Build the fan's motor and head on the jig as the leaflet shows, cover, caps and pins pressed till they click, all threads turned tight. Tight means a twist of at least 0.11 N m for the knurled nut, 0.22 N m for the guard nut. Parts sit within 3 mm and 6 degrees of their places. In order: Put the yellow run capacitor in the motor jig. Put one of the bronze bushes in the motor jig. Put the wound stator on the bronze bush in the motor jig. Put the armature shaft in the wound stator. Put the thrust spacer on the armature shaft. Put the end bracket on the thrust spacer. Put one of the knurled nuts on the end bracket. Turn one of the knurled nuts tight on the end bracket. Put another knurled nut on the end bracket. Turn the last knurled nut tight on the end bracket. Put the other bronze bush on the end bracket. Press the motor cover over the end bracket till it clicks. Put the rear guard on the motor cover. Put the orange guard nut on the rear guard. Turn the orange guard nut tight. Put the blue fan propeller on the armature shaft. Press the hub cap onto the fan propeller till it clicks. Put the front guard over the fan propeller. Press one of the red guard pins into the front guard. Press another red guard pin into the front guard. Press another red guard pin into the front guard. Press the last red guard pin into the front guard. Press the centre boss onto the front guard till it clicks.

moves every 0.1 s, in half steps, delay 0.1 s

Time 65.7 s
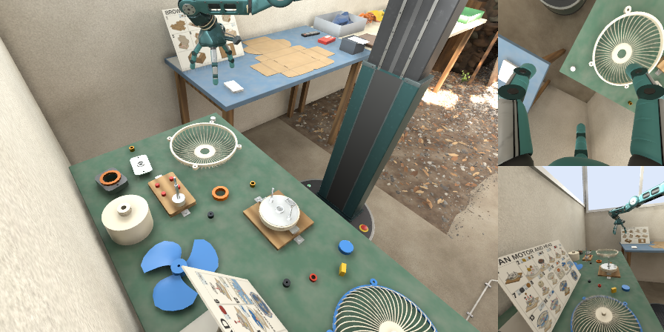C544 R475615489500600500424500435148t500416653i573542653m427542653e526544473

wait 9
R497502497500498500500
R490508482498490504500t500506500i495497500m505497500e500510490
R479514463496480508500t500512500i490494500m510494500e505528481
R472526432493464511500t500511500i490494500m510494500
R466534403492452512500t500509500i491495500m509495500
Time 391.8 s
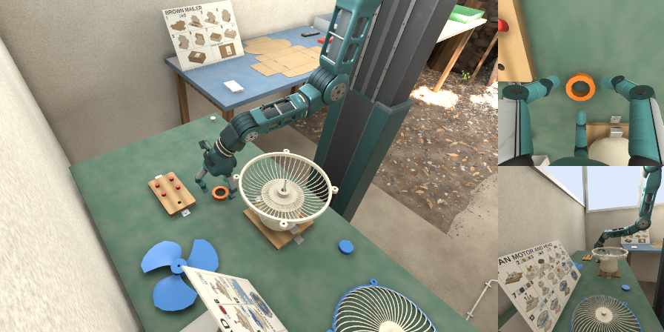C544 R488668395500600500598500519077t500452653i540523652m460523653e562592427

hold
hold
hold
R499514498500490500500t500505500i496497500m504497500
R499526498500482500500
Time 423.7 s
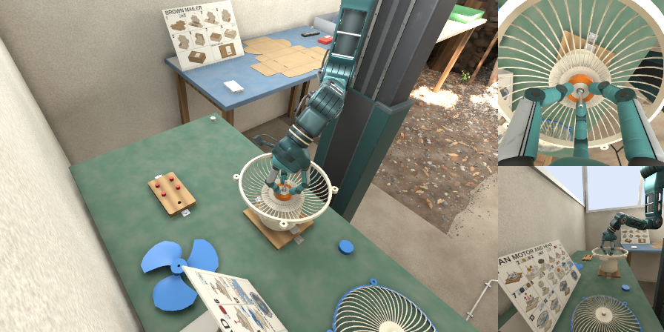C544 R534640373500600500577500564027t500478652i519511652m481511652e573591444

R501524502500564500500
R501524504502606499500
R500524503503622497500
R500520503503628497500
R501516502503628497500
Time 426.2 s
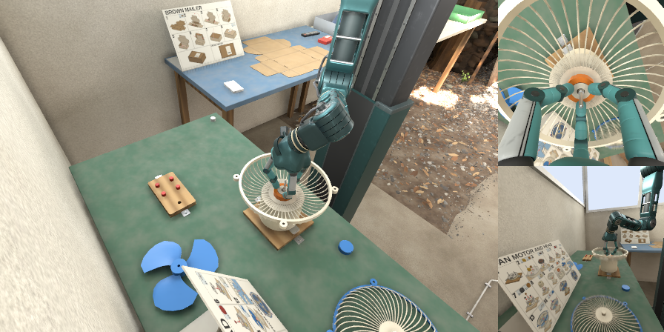C544 R534640373500600499586500449027t500478652i519511652m481511652e567592427

R500514503503508500500t500498501
hold
Ri501501502
R500512503502492499500t500494502i505503502m496502501
R500504500502450499500t500487502i512507502m490506501
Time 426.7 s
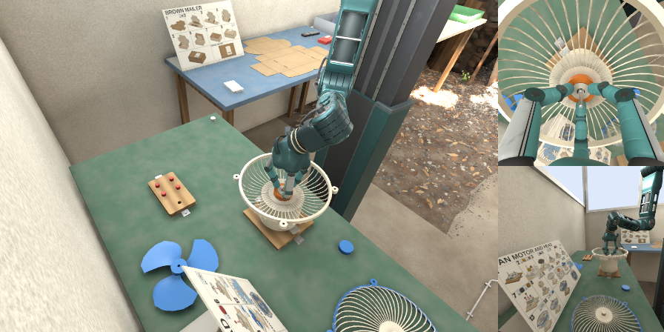C544 R534640373500600499587500451026t500478652i518510652m481511652e567592427

R499496498503408500500t500478501i519511501m483510500
R497498500501384502500t500476500i521512500m481511499
R498502501498380501500t500490499i511506499m490506499
R500510503498382501500t500501499i501501499m498501500
R498514501498392501500t500506500i496498500m503498501
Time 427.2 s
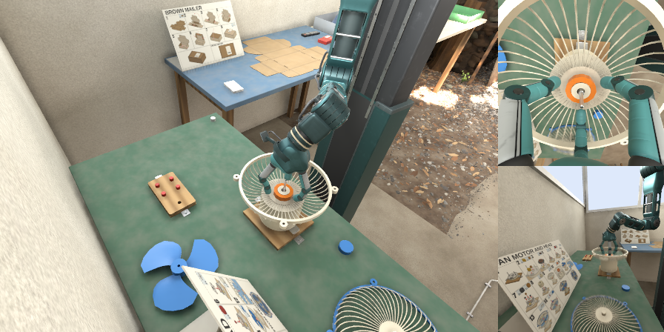C544 R534641373501600501591499542069t500457652i538522652m463521652e571592441

R496512498498432501500
R497510497m502499500
R499508498
R500504500
hold
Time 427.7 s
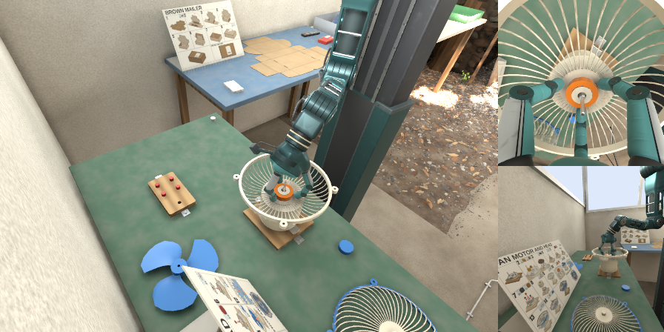C544 R533643373500600501574500567061t500461653i534520653m467519652e574591444

hold
R501500502497498500500
R501500502
R501500502
hold
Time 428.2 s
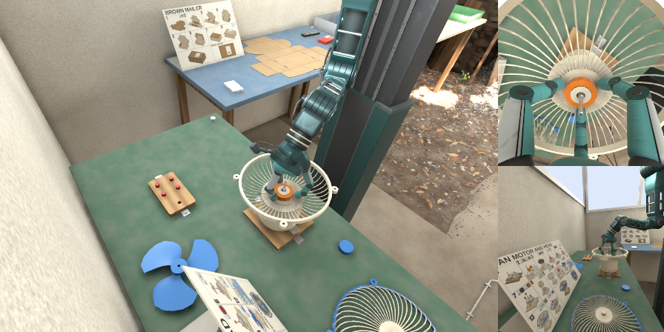C544 R534643373500600499574500568061t500461653i534520653m467519652e574591445

hold
Rt500505500i495497500m504498500
hold
Rt500505500i495497500m504498500
Rt500505500i495497500m504498500
Rt500505500i495497500m504498500
Rt500501500i499500500m504498500
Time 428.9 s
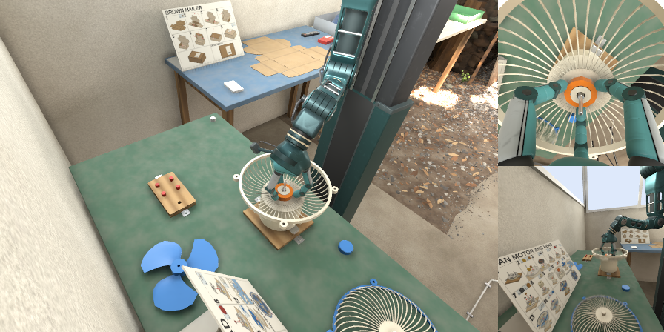C544 R534643373500600499574500568047t500468653i527516653m472516653e574591445

Rt500504499i495497498m504498499
Rt500510497i487492495m512493496
Rt500517494i479488491m519489492
Rt500518493i478487490m520488491
R500500500500524500500i479488490
R500500500502566499500
R500500500502598499500
R500500500500612500500
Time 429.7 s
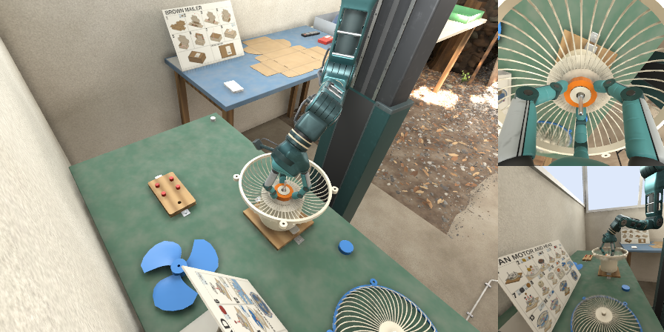C544 R534643373501600500594500535045t500469652i526515652m473516652e571592442

R500500500500474500500
hold
hold
hold
hold
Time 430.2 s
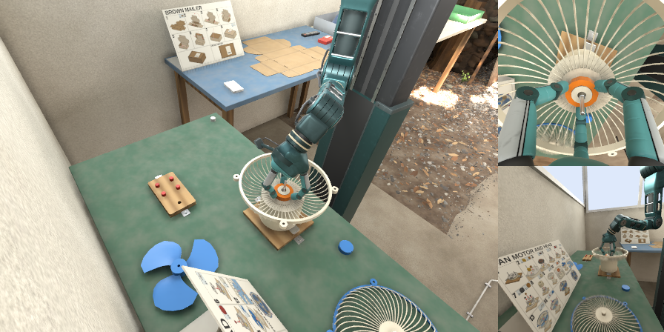C544 R534643373500600500589500545045t500470652i528516652m474515652e572591442

R501500504500538500500
R501500504500572500500
R501500504500560500500
R503500503500526500500
hold
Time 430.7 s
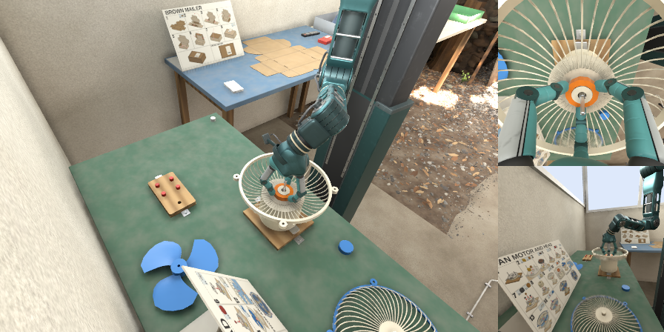C544 R533643373500600500599500512045t500470652i528516652m474515652e570592438

hold
R501500502500500500500
Rt500515494i478486490m518491492
hold
Ri478486490m518491492
